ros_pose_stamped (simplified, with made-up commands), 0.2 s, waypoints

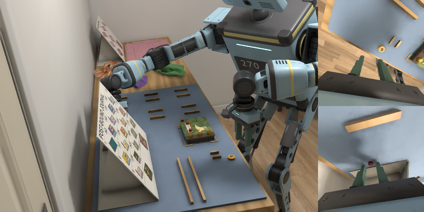R 718 -295 28, 29 42 -86, -82 57 0, 28. L 547 214 105, 1 0 -100, -31 -95 -1, 41. Base. Camera 1410 803 763, -58 -68 -44, -73 68 -9
right_pose: {position: {x: 0.7176, y: -0.2954, z: 0.0283}, orientation: {x: -0.446, y: 0.856, z: 0.122, w: 0.233}}
right_gripper: {position: 0.0285}
left_pose: {position: {x: 0.5474, y: 0.2143, z: 0.1053}, orientation: {x: -0.988, y: 0.157, z: -0.002, w: 0.003}}
left_gripper: {position: 0.0405}
base: {forward: 0.0000, left: 0.0000, turn_left: 0.000}

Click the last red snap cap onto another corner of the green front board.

right_pose: {position: {x: 0.7168, y: -0.2960, z: 0.0283}, orientation: {x: -0.446, y: 0.856, z: 0.122, w: 0.232}}
right_gripper: {position: 0.0075}
left_pose: {position: {x: 0.5474, y: 0.2142, z: 0.1054}, orientation: {x: -0.988, y: 0.157, z: -0.003, w: 0.003}}
base: {forward: 0.0001, left: 0.0002, turn_left: 0.000}
